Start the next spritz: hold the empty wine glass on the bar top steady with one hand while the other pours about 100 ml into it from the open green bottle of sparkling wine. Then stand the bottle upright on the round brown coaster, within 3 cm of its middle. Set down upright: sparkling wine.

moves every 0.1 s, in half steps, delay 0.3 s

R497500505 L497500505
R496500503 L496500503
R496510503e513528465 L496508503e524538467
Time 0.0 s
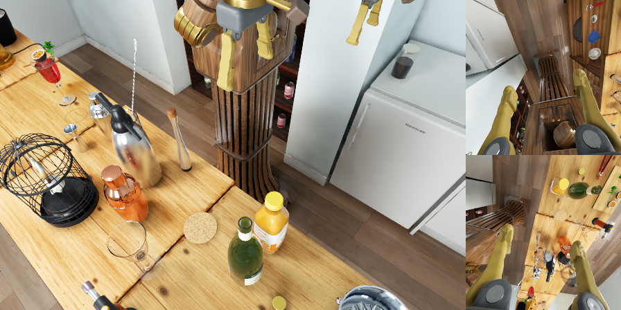C553 R503587362501600501434501425100e503541440 L581612431501600501434501425100e564542508

R496524503e513540465 L496522503e524550467
R496536503e514554467 L496536503e524566467
R496548503e514562467 L496548503e524572467
R496558503e516566468 L496560503e524576467
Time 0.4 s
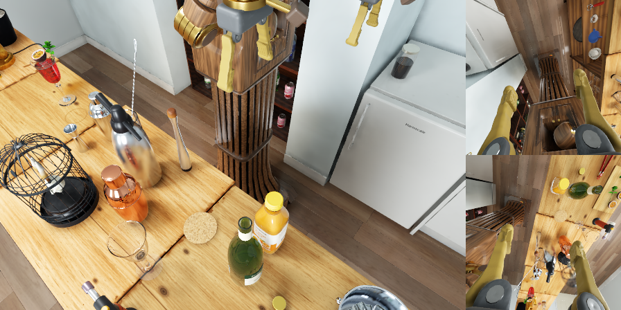C553 R503588362500600501434501425100e503542440 L581613431500600501434501425100e564544508

R496558503e514566469 L497558505e524576467
R496554503e514566467 L497552505e522576469
R496550503e512566467 L497548505e522576469
R496548503e514566467 L497548505e522576469
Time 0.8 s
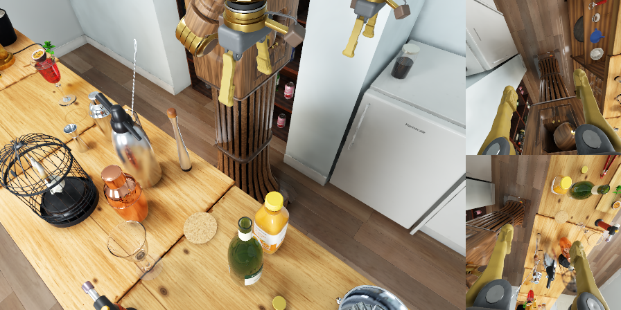C553 R503598362500600501434501425100e503550440 L581623431500600501434501425100e564552508

R496546503e514566467 L496548503e522576469
R496548503e514566469 L496550503e522576469
R496548503e512566469 L496548503e522576469
R497550505e512566469 L496548503e522576469
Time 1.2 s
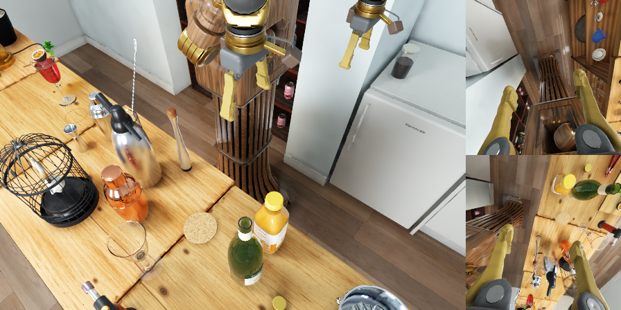C553 R503607362500600501434501425100e503559440 L581632431500600501434501425100e564561508

R497550505e512566469 L497548505e523576471
R496550503e512568469 L497550505e523576471
R496550503e512568467 L497550505e523576471
R496550503e514568467 L498550502e522578469
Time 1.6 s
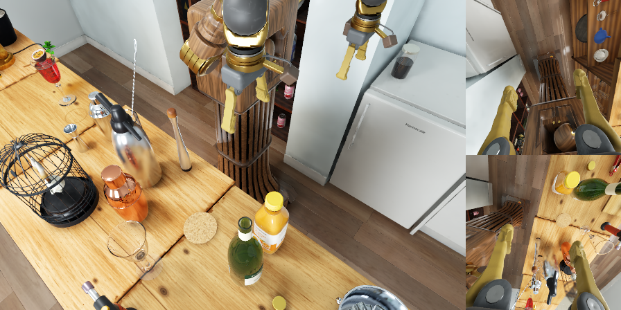C553 R503616362500600501434501425100e503568440 L581641431500600501434501425100e564570508

R496550503e512568469 L496550503e522576469
R496550503e512566469 L496550503e522576469
R498550502e512566469 L496548503e521576471
R496546503e512566469 L498546502e521576471
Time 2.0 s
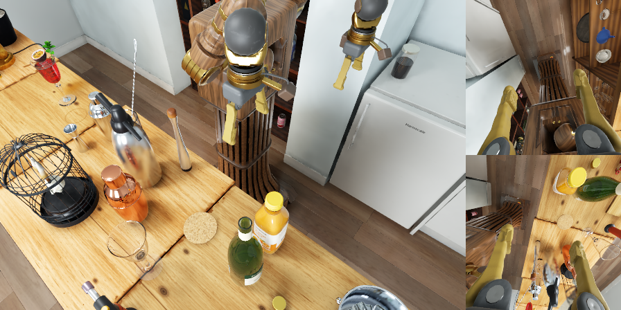C553 R503624362500600501434501425100e504577440 L581650431500600501434501425100e565579508

R496538503e510566467 L498538502e521574473
R496528503e510556467 L496528503e521564473
hold
L497504505
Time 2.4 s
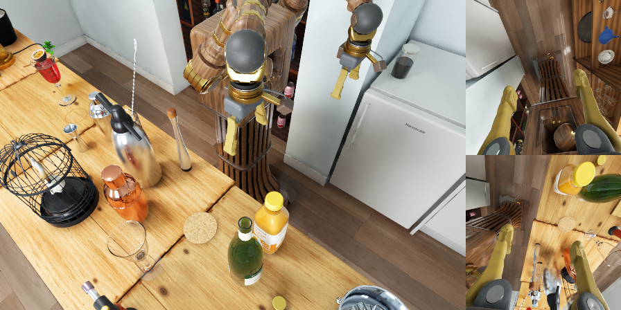C553 R503633362500600500434501425100e503586440 L581658431500600501434501425100e565588508

hold
hold
hold
E572500
hold
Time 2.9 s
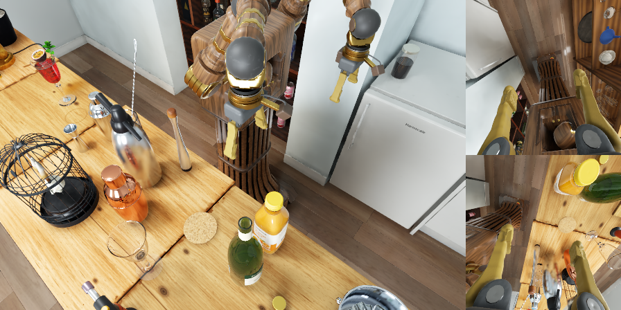C553 R503635362500600500434501425100e503589439 L581660431500600501434501425100e565591508

hold
hold
hold
hold
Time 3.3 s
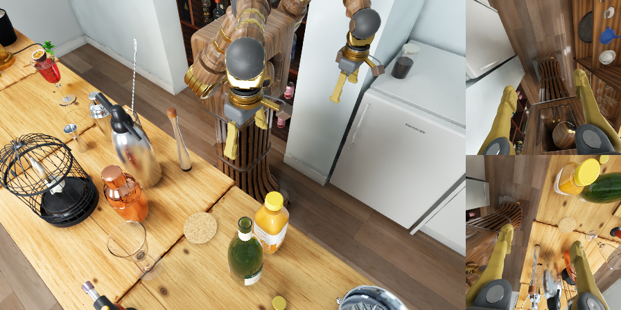C553 R503635362500600501434501425100e503589440 L581660431500600501434501425100e565591508

R487504485498502500500 L490496490494508500500
R474512467494506500500 L483492473488516499500
R457520444488512497500 L476490459482524499500
R445526431484518497500 L470490453476530499500
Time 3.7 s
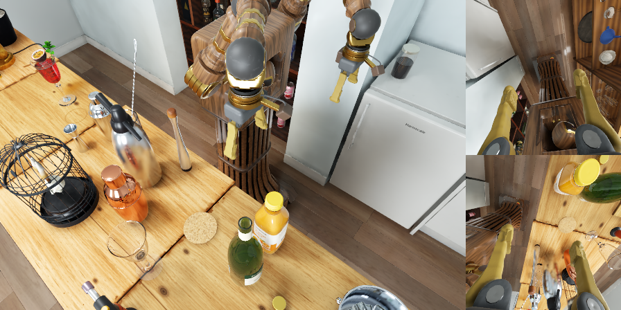C553 R503635361500600500434500425100e503589439 L581660431500600500433500425100e565591508

R439528429480524497500e499524434 L466492454472534499500
R437528433476528497500e505524442 L464494456470536501500
R439526443474530497500 L462496458468536502500
R440524453472530497500 L460498462468536502500
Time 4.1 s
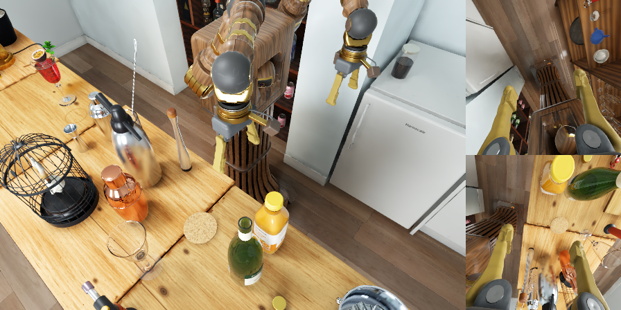C553 R495639350502600493427496431100e500589432 L577658423500599488422492438100e565591508

R446520463472532497500 L460500464468534502500
R447518473472532497500 L457500468468534502500
R453516480474532497500 L457502468468534504500
R455516484474530497500 L457500470466534504500
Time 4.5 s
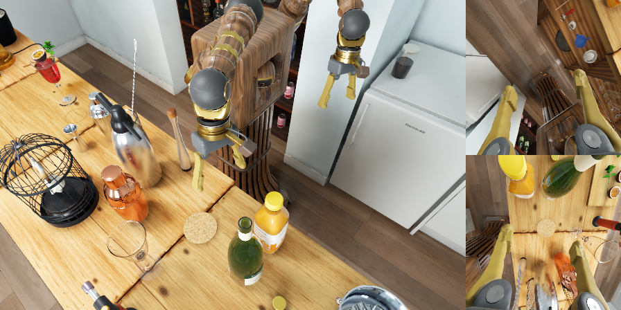C553 R485644341501597477416489447100e499590430 L571658415494595470411482459100e568591510

R457514488474530497500 L455502470466532504500
R456512492474530497500e536520494 L455504472466532506500
R458510496474532499500e540522496 L453504474464532506500
R460510498474532499500e540524496 L455506474464530506500
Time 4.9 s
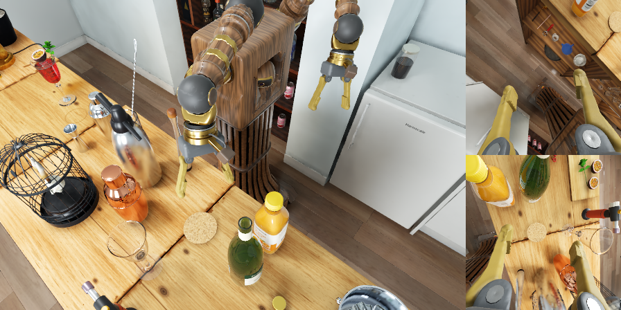C553 R478647337498593463408484465100e500590432 L564659409485587454405474482100e574592511

R462510500474532499500e538522498 L453506476464530506500
R460510502474532497500e538522496 L451506476464528506500
R462510502474532497500e538524496 L449506478462528506500
R464510504474530497500e538526494 L451508478460526506500
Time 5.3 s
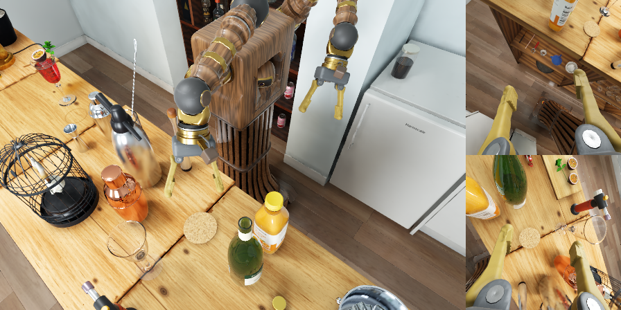C553 R471649336491586450403482486100e503591435 L556660404472576441405469505100e581596511

R466508506474530497500 L449508478460526508500
R466508508474530497500 L449508478460524508500
R464508508474532497500 L447510479460524506500
R464510508474532497500 L447510479458522506500
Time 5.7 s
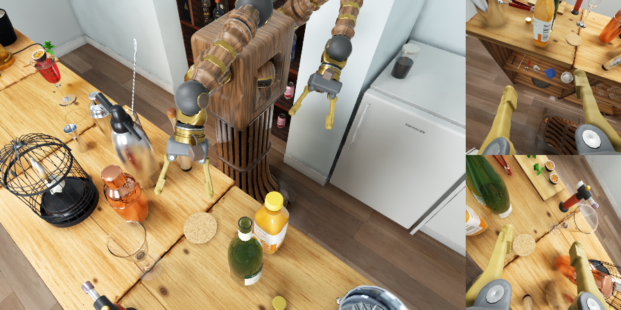C553 R465651336483578440402484507100e506591437 L548662399459559431409470528100e590603508

R464510508474532499500 L445510479456520506500
R465510510474532499500 L445510481456520504500
R463510510476530497500 L445510481456518504500
R463510510476530497500 L445512481456516502500
